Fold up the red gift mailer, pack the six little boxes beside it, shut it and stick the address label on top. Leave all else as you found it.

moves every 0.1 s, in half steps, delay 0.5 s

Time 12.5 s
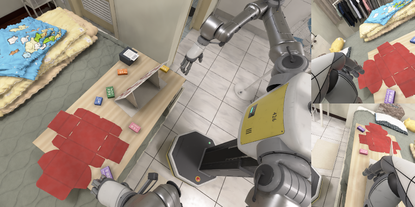C564 R573669398523597499413520456104t509490633i525612635m506613635r489613631e665600446 L473661244500600503598501478088t510501634i525397636m506396635r489396631e547648173

R495580572504558514500 L443618516506454504500i500503500m500505500
R478590569504550508500 L456622512504464504500t500498500
R466594567502542506500 L468626509502474504500i500503500
R460594563502538504500 L484628503500486502500t500498500i500499500e517544541
R462588557504536502500e458600501 L496622500t500492500i500502500m500502500e519536529
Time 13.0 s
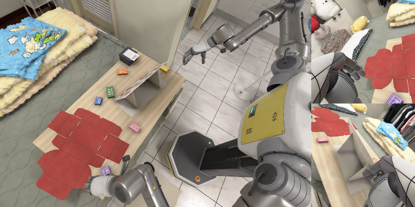C564 R579681416504600492401505513104t509490633i525612635m506613635r489613631e683601442 L456690248496600508597502522074t511493634i525402636m506404635r489405631e543668191

R477556535504524502500 L504578498t500499500m501500500e515522517
R492522512 L504532498t500497500i500502500m500501500
Lt499504500m500499500
hold
hold
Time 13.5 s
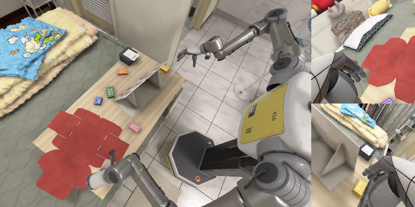C564 R571704433495600493414499551104t509490633i525612635m506613635r489613631e676625444 L447721250493599509589502545068t512491634i525405636m506407635r489407631e546681204

hold
hold
R500498500
hold
hold
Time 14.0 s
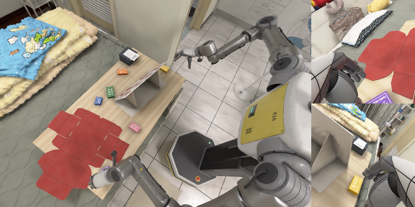C564 R569709436494600495418498557104t509490633i525612635m506613635r489613631e675629444 L447728250492599509589503545067t512490634i525407636m507408635r489407631e547682205

hold
R475524519498500502500 L506536502
R449550540496498502500 L508574504
R434564554496498504500 L508594504
R434560554496498504500 L502586502
R438560552496498506500 L502574500e505514522
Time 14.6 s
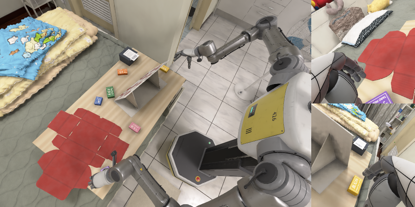C564 R569709437494600495418498557104t509490633i525612635m506613635r489613631e675629444 L447728250492599509589503545067t512491634i525407636m507407635r489407631e547682205

R438560552496498506500 L504560498
R440564550 L502542498
R444568544498500504500 L502528498
R463578529e441554476 L500514500
R481584515e457558470 Lt500499500i500499500
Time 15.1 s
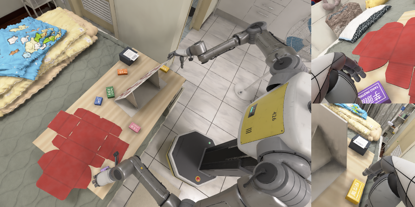C564 R555722447493599491417499555104t509490633i525612635m506613635r489613631e662641443 L448747251493599509589502545067t512491634i525407636m507407635r489407631e550687211

R496580504e473558469 Lt500494500i500501500m500502500
R498566498502500502500 Lt500490500i500504500m500503500
R500538498 Lt501488500i500505500
Lt501488500
Lt500491500m500502500
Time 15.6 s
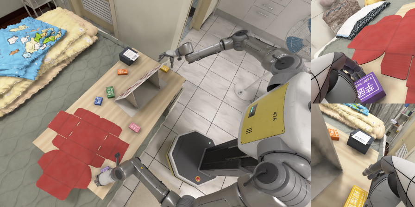C564 R543741458490599487416499554104t509490633i525612635m506613635r489613631e647654438 L448754251493599509590502545069t512492634i525407636m507407635r489407631e550688213

Lt500494500i500499500m500501500
Lt500496500
Lt500497500i500498500
R498498496 Lm500500501
Lt500498500i500498500
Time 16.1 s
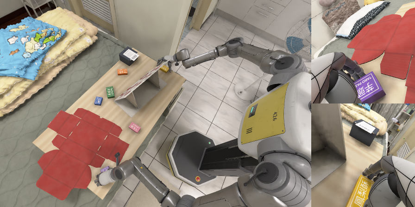C564 R543752458489599488416497554104t509490633i525612635m506613635r489613631e645661434 L448754251493599509590502544064t512490634i525412636m507408635r489407631e550688213

hold
Lt500498500
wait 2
R500500498t500503501i500497501m500496500r500496500 L502500498t500493500i500502499m500503500r500507500
R500502498t501505501i500495501m500495500r500495500 L504490498t501488500i500505500m500504500
Rm500495500r500495500 L502490498t501484499i500507499m500506499
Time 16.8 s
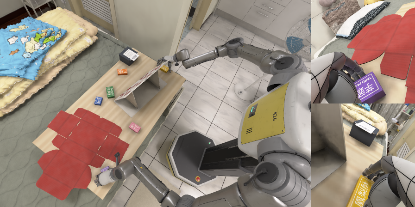C564 R542752458489599488416497554104t509490633i525612635m506613635r489613631e645661434 L448754251493599509590502544066t512491634i525409636m507409635r489407631e550688213

R502498498t501504500i500497500m500495500r500495500 Lt501486499i500508500m500506500r500505500
R504498498t501503499i500497499m500495500r500495500 Lt500488498i500508499m500507499r500506500
Rt501503500m500495500r500495500 Lt500490499i499509500m500507500r500507500
Rt501504500i500497500m500495500r500495500 Lt500489498i499508499r500502500
Rt501506500i500495500m500495500r500495500 Lt500487498r500502500
Rt501505500i500494500m500495500r500495500 Lt501486498
Rt500501500m500499500r500495500 Lt501487497
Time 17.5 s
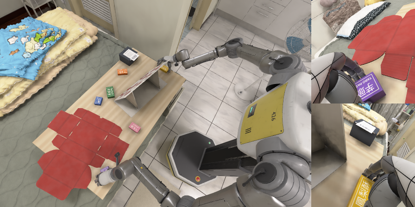C564 R542753458489599488416497554094t510496634i525606636m506606635r489606631e645661434 L448753251493599509589503545047t514478634i525415635m507415635r489415631e550688212

Rt500503500i500499500r500499500 Lt501487497
Rt501510501i500498501m500499500r500499500 Lt500487497
R502496498t501517501i500495501m500496500r500499500 L500496498t500487498
R500490498t501517501i500492501 L500490498t500487498
R502474498t500516500m500495500r500497500 L502474500t500487498
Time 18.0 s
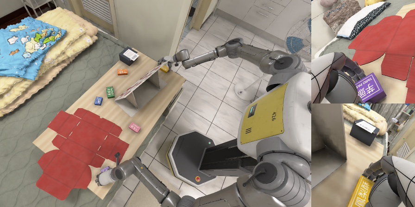C564 R542753458489599488416497554083t510501633i525600635m506600635r489599631e645661434 L448753251492599509589503545046t514479634i524417635m507417635r489417632e550688212

R504458496t500515500 L504454500t500487498
R521444483t500515500 L508426506500504502500t500487498
R537440463500496500500t500515500 L513406518500514500500t500487498e489476468
R558458444500494500500t500515500 L532424549500532500500t500487498e491476466
R573482428498492500500t500515500 L549458580500552500500t500487498
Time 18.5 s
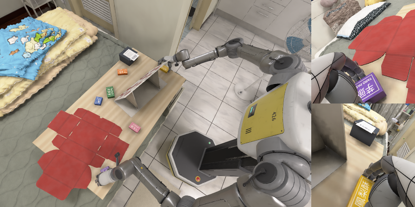C564 R542752458489599488416497554080t511503634i525600636m506600635r489600631e646660434 L448752251492599509589503545046t514479634i524417635m507417635r489417632e550688211

R575496419498492500500t500515500 L561484598500562498500t500487498
R567496414498488500500t500515500e558494496 L560490604500566498500t500487498
R543500405498478500500t500515500 L560492604502566498500t500487497
R514502398498470500500t500515500 L560492602502566498500t500487497m500505499
R484504395498462498500t500515500 L560492602502566498500t500487497e468476501
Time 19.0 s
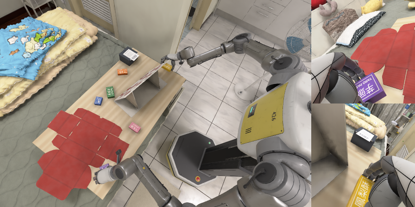C564 R550740449490599489415497552080t511503634i525600636m506600635r489600631e660654438 L453735258493599510595504531046t514479634i524417635m507417635r489417632e550684204

R462502399500458498500t500515500 L562492602502564500500t500487498e462474507
R451504402500456500500t500515500 L562492602502560500500t500487498
R449504402498454500500t500515500 L566494602502558498500t500487498
R449502402498454500500t500515500 L569494600502554498500t500487498
R451504406498456500500t500515500 L571494599502552498500t500487498
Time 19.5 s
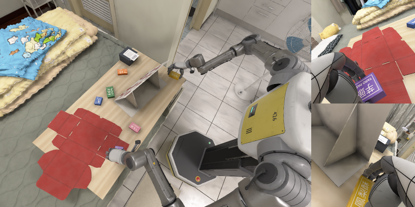C564 R561740426491599487407497537080t511503634i525599636m506600635r489600631e667654437 L468732284500599512597503475046t514479634i524417635m507417635r489417632e547680202

R457522416498462500500t500515500 L573496597502548498500t500487498
R464538433500470500500t500515500 L573498597500546498500t500487498
R481548461500484500500t500515500e447522480 L573498597500544500500t500487498
R494544486500494500500t500515500 L575496599502544500500t500487498
R502528498t500515500 L575496597502542500500t500487498r500502499
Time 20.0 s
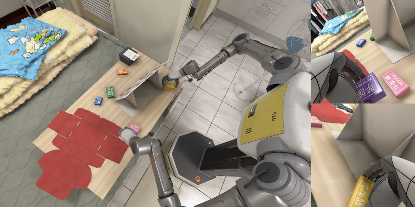C564 R548742401498599485400497498080t511503634i525599636m506600635r489600631e647654437 L485731310506599510572503431046t514479634i524417635m507417635r489417632e537676209

Rt500515500 L571498591500540498500t500487498
Rt500515500 L546498558500526498500t500487498
Rt500515500 L517496523t500487498r500501500
Rt500515500 L502498500502502500500t500487498
Rt500515500 Lt500487498
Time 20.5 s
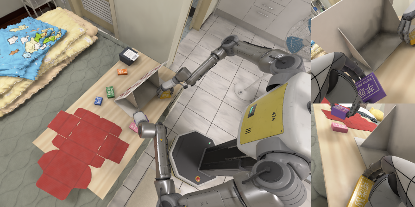C564 R542752390501599484402498480080t511503634i525599636m506600635r489600631e636659434 L503731335509599507539503408046t514479634i524417635m507417635r489417632e530675225

Rt500515500i499492500 Lt500487498
Rt500515500 Lt500487498
Rt500515500i499493500 Lt500487498
R502498500t500515501 L502496498t500487498
R504498500t500515500 Lt500487498
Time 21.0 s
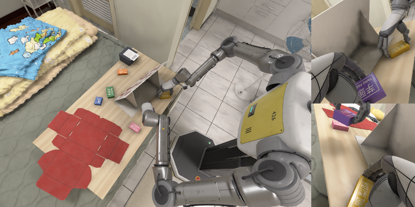C564 R542753390501599484402498480080t511503634i525599636m506600635r489600631e636659433 L511731345511599505525503403046t514479634i524417635m507417635r489417631e527675231

Rt500515500 Lt500487498
Rt500515500 Lt500487498
Rt500515500 Lt500487498i500506500
Rt500515500 Lt500487498
Rt500508500i500496500m500498500r500498500 Lt500487498
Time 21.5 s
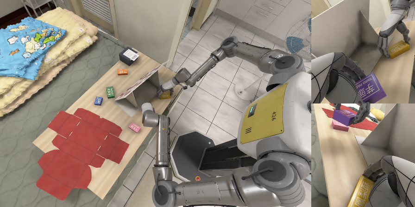C564 R542753390501599484402498480080t511503634i524599635m506600635r489599631e637659434 L511731345511599506525503403046t514479634i524417635m507417635r489417631e527675231

Rt500499500i500499500m500499500r500499500 Lt500487497i500506499
Ri500501500m500501500r500501500 Lt500487497
Lt500487498
Rt500501500i500502500m500502500r500502500 Lt500487498
Rt500499500m500502500r500502500 Lt500487498
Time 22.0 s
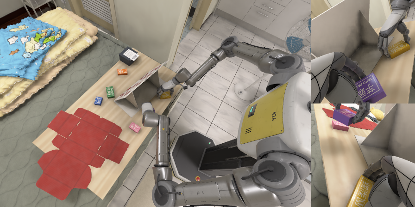C564 R543753390501599484402498480081t511502634i524599635m506600635r489599631e637659434 L511731345511599506525503403046t514479634i525417636m507417635r489417631e527675231

Rt499496500i500505500m500505500r500505500 Lt500487497
Rt499492500i500508500m500508500r500509500 Lt500487497
Rt499491499i500509500m500510500r500511500 Lt500487497
Rr500507500 Lt500487498
Ri500503500 Lt500487498
Rr500501500 Lt500487498
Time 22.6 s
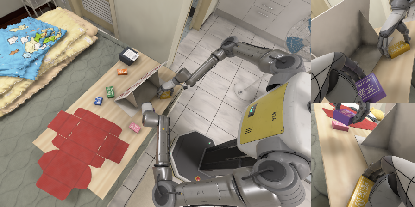C564 R543753390501599484402498480085t510500634i525602635m506602635r489602631e637659434 L511731345511599506525503403046t514479634i525417636m507417635r489417631e527675231

Lt500487498
Lt500487498
Lt500487498
Lt500487498
Lt500487498
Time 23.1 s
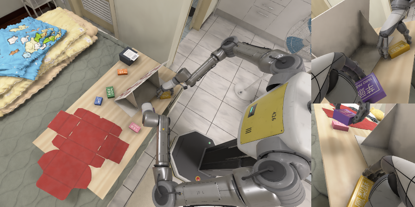C564 R543753390501599484402498480104t509490633i525611635m506613635r489613631e637659434 L511731345511599506525503403046t514479634i525417636m507417635r489417631e527675231

Lt500487497
Lt500487497
R502496498 Lt500487497
R502468498 Lt500487498
R504420500500502500500 Lt500487498
R528396511500508500500 L514500514t500487498
R565406526502516502500 L535502543500502500500t500487498
R597428539502524502500 L552506568t500487498
R610440546502528502500 L557506578500502502500t500487498e511520574
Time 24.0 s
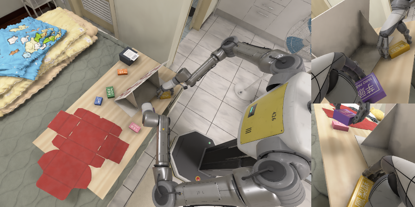C564 R543751390501599484402498480104t509490633i525611635m506613635r489613631e637658434 L511731345511599506525503403046t514479633i525417636m507417635r489417631e527675231

R612444548502528502500 L557508576500502502500t500487498e515518577
R610446548502528500500 L553508574500504500500t500487498
R606442550502530500500e608426500 L554508572t500487498
R598438555502530500500 L554508572502502500500t500487497m499505498
R590432565502530500500 L555508574502502502500t500487497i499506499
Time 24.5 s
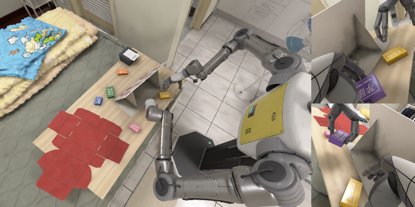C564 R562728399496599486400495498104t509490633i525611635m506613635r489613631e659646441 L521733359511599505523503403046t514479634i525417636m507417635r489417631e530679242

R582428573500530500500 L555508574t500487498
R560442560500524498500 L555506574500502502500t500487498
R531470529500512498500 L554506572500504500500t500487498
L542506557t500487498
L521502529t500487498
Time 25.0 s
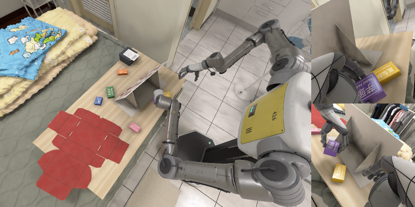C564 R584713412492599489403494522104t509490633i525611635m506613635r489613631e687627440 L533736376511599505521502402046t514479634i525417635m506417635r489417631e536683261

R500498498 Lt500487498
Lt500487498
Lt500487498
L502498496502500500500t500487497
L502502498t500487497
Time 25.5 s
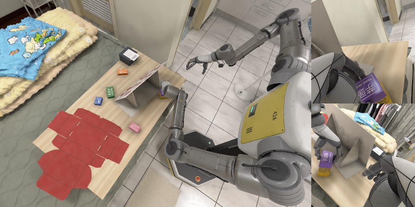C564 R592706420491599490405495532104t509490633i525611635m506613635r489613631e694614439 L544738392511599504519501402046t514479634i525417635m506417635r489417631e543684277

L500520498t500487497
L500538498t500487498
L500542496t500487498
L500534496t500487498
L500518496t500487498
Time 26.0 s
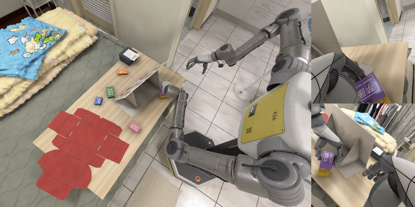C564 R592706420491599490405495532104t509490633i525611635m506613635r489613631e694614439 L544738392511599505519503402046t514479634i525417635m506417635r489417631e543684276

Lt499487498
Lt499487498
Lt499487498
Lt499487498m501505499
Lt499487497
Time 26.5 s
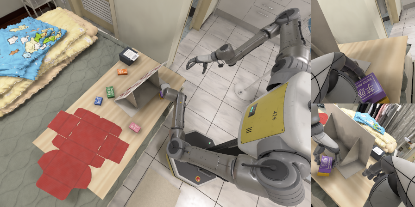C564 R592706420491599490405495532104t509490633i525611635m506613635r489613631e694614439 L544747392511599505519502402046t514479634i525417635m506417635r489417631e546686277

Lt499487497
Lt499487497
Lt499487498
Lt499487498
Lt499487498
Lt499487498
Lt500493499i500503500m500503500r500501500
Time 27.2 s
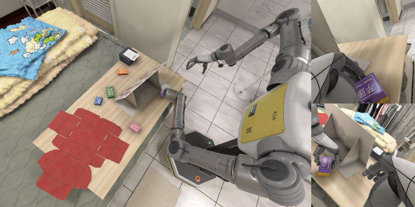C564 R592706420491599490405495532104t509490633i525611635m506613635r489613631e694614439 L544747392511599505519503402046t514479633i525417635m507417635r489417631e546686277

L500496496t500500499i500501500m500501500r500501500
Lt500501500i500499500m500499500r500499500
hold
Lt500500501i500498500m500498500r500498500
Lt500501500r500498500
Lt499505500i500495500m500495500r500495500
Lt499508500i500493500m500492500r500493500
Lm500494500
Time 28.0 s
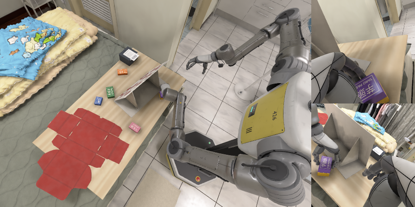C564 R592706420491599490405495532104t509490633i525611635m506613635r489613631e694614439 L544746392511599505519503402049t513481634i525416635m507416635r489416632e546686277

hold
hold
Lt500501500
hold
L502496498
L502466496
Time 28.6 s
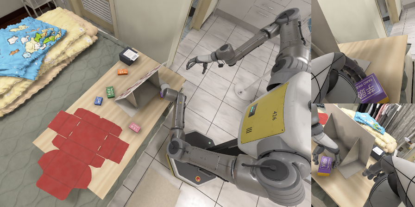C564 R592706420491599490405495532104t509490633i525611635m506613635r489613631e694614439 L544746392511599505519503402065t512489634i525408635m507408635r489408631e546686277

L500414494500498500500e466478495
L489384474500494500500
L476388439500488500500
L465406409500480500500
L460420393500476500500
L456428386498474498500
L452430384498476498500
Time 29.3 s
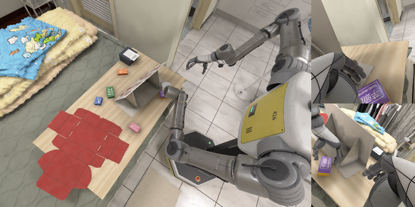C564 R592706420491599490405495532104t509490633i525611635m506613635r489613631e694614439 L543733390511599505521503402065t512490634i525408635m507408635r489408631e541684274

L448428388498476500500
L444430390498476500500e473474417
L440430392498476498500
L434430394498476498500
L428430397498478500500
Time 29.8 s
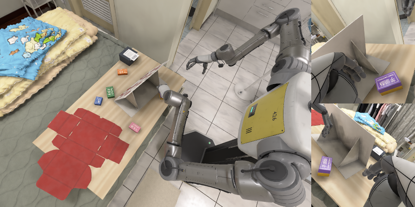C564 R592706420491599490405495532104t509490633i525611635m506613635r489613631e694614439 L533712364510599508540504408066t512490634i525408635m507408635r489408631e535683251

L423430403498478500500
L419432405498478500500
L417432405498480500500
L417432405498480500500
L417430407498480500500
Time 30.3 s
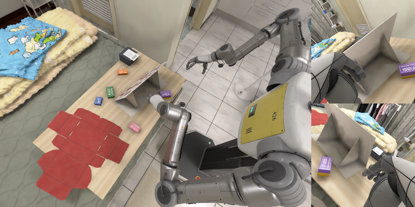C564 R592706420491599490405495532104t509490633i525611635m506613635r489613631e694614439 L516694338508599510558504419066t512490634i525408635m507408635r489408631e529676229

L417432407500480500500
L417432407500480500500
L417432407500478500500
L417430409498478500500
L436446428498484500500
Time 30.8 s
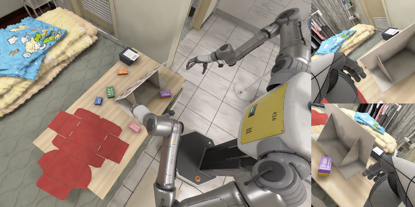C564 R592706420491599490405495532104t509490633i525611635m506613635r489613631e694614439 L495677315506599511572503430066t512490634i525408635m507408635r489408631e525662211

L467470463
L492492490500498502500
hold
L504500500
B501500498
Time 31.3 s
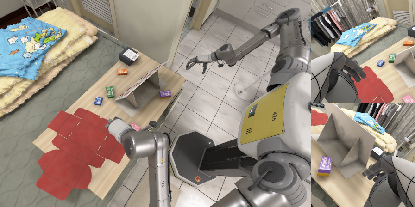C564 R592706420491599490405495532104t509490633i525611635m506613635r489613631e694614439 L474660293505599512583502444066t512490634i525408635m507408635r489408631e524648198

B503501490
B506502479
B510504467
B514505456
B517506446
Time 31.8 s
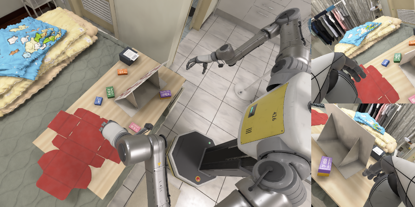C564 R592706420491599490405495532104t509490633i525611635m506613635r489613631e694614439 L473659292504599512583503444066t512490634i525408635m507408635r489408631e524647197

B520506438
B522506430
B524507424
B525507419
B526508417
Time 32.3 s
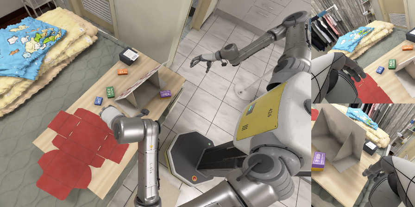C564 R603706427490599491410495544104t509490633i525611635m506613635r489613631e706614432 L469659315505599511575503434066t512490634i525408635m507408635r489408631e507647215

B526507416
B526508416
B526507419
B524507423
B522506430
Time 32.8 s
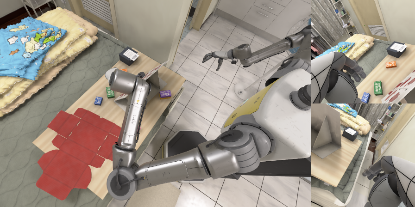C564 R632706437488599495427495568104t509490633i525611635m506613635r489613631e730614414 L471659370508599509553503415066t512490634i525408635m507408635r489408631e480647257

B520506436
B517506446
B514505455
B510504466
B507502477
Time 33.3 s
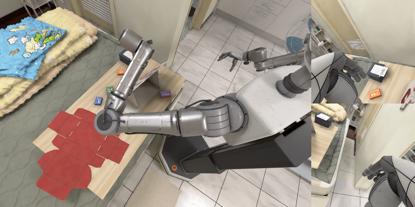C564 R658706438487599498446495584104t509490633i525611635m506613635r489613631e749614388 L485660413510599506530503405066t512490634i525408635m507408635r489408631e465647308

B503501489
hold
hold
hold
hold
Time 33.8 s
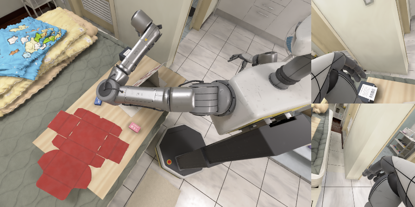C564 R673706436487599500459495591104t509490633i525611635m506613635r489613631e756614373 L498660437511599505515503401066t512490634i525408635m507408635r489408631e463647335

hold
hold
hold
hold
R500506498e500510502 L500506496e502508502
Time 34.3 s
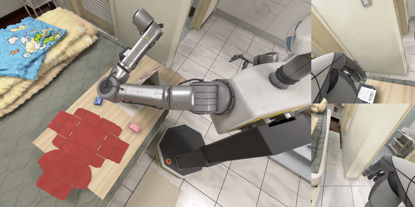C564 R673706435487599500460495591104t509490633i525611635m506613635r489613631e756614373 L499659437511599505515503401066t512490634i525408635m507408635r489408631e463647336

R500520498e500526502 L500522498e502524502
R500538498e500542502 L500540498e502538502
R500548498e500552502 L500548498e502546500
R500546498e500550502 L498546498e502544500
R500540498e500544502 L500540498e502542502
R500532496e500536502 L500532496e500538504
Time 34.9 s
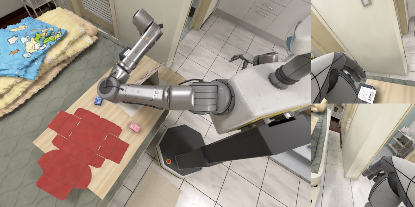C564 R673708435487599500460495591104t509490633i525611635m506613635r489613631e756616373 L499661437511599505515503401066t512490634i525408635m507408635r489408631e463649336

R500520496e500522504 L500518496e498528508
R500504498
hold
L500498498
hold
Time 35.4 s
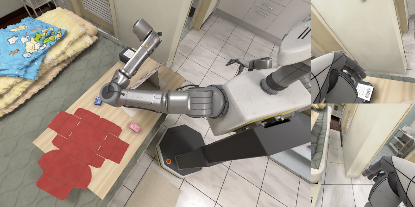C564 R673720435487599500460495591104t509490633i525611635m506613635r489613631e756627373 L499673437511599505515503401066t512490634i525408635m507408635r489408631e463660336

hold
Le488470494
Le471426481
Le465396479
Le469390479
Le479398485
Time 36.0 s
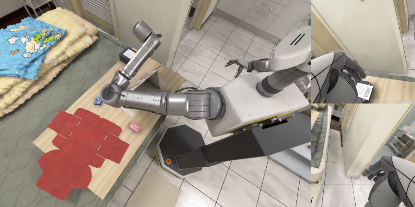C564 R673720436487599500460495591104t509490633i525611635m506613635r489613631e756628373 L499674437511599505515503401066t512490634i525408635m507408635r489408631e463662336

Le486402492
R500500498 Le492412496
Re502504502 Le496418498
Le502422502
Le502430500
